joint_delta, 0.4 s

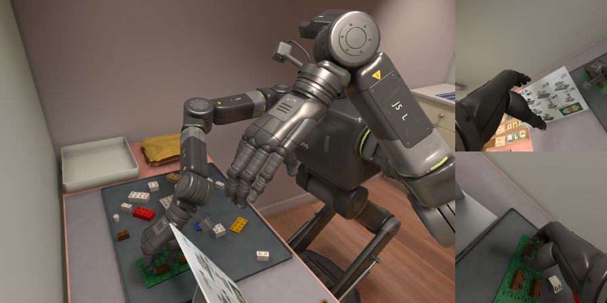R joints 97 7 -104 72 56 -65 79, 629 24 31, 1 0 -100, 100 -3 1, 15, tips 15 25 124, 16 66 125, 6 45 63, -10 42 56, -22 41 51. L joints 111 42 -51 90 71 -111 38, 524 259 397, 0 0 -100, -100 0 0, 96, tips 15 12 123, 21 -106 124, 4 -106 125, -13 -107 122, -28 -104 102. Torso joints 205. Base. Camera 782 546 656, -48 -73 -48, -84 54 2

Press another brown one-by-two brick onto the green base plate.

R511501487508511504507503t500497500i500503500m500500500r500500500l501499501 L502500501501501498501500 B500500500
